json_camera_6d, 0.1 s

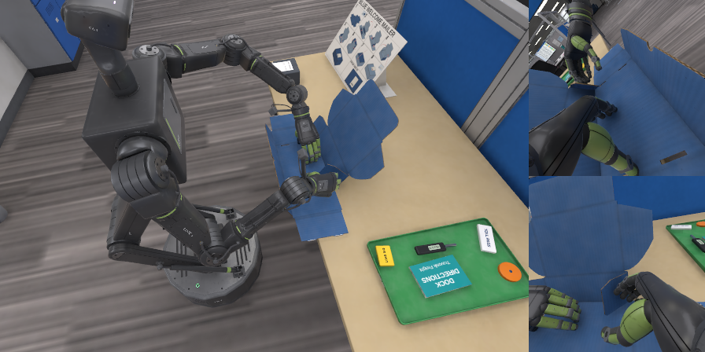R 195 -2 990, 3 -17 99, 100 5 -2, 59, tips 15 9 125, 21 83 125, 4 84 125, -12 85 122, -26 83 111. L 157 -99 1131, 14 58 80, -24 -76 60, 96, tips 17 9 124, 21 -102 125, 5 -102 125, -13 -104 122, -28 -101 104. Base. Camera 1664, -7 -58 -81
{"right": {"position": [0.195, -0.002, 0.990], "rotation": [0.043, -0.985, -0.168, 0.999, 0.047, -0.019], "gripper": 0.059, "thumb": [0.015, 0.009, 0.125], "index": [0.021, 0.083, 0.125], "middle": [0.004, 0.084, 0.125], "ring": [-0.012, 0.085, 0.122], "little": [-0.026, 0.083, 0.111]}, "left": {"position": [0.157, -0.099, 1.131], "rotation": [-0.960, 0.278, -0.031, -0.240, -0.764, 0.599], "gripper": 0.096, "thumb": [0.017, 0.009, 0.124], "index": [0.021, -0.102, 0.125], "middle": [0.005, -0.102, 0.125], "ring": [-0.013, -0.104, 0.122], "little": [-0.028, -0.101, 0.104]}, "base": [0.000, 0.000, 0.000]}

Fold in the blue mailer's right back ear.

{"right": {"position": [0.199, -0.011, 1.013], "rotation": [0.054, -0.986, -0.156, 0.993, 0.069, -0.094], "gripper": 0.059, "thumb": [0.015, 0.010, 0.125], "index": [0.022, 0.083, 0.126], "middle": [0.004, 0.084, 0.125], "ring": [-0.012, 0.085, 0.122], "little": [-0.027, 0.087, 0.110]}, "left": {"position": [0.156, -0.094, 1.144], "rotation": [-0.961, 0.273, -0.034, -0.240, -0.772, 0.588], "gripper": 0.096, "thumb": [0.015, 0.008, 0.124], "index": [0.021, -0.102, 0.126], "middle": [0.004, -0.102, 0.126], "ring": [-0.013, -0.104, 0.122], "little": [-0.028, -0.103, 0.104]}, "base": [0.000, 0.000, 0.000]}
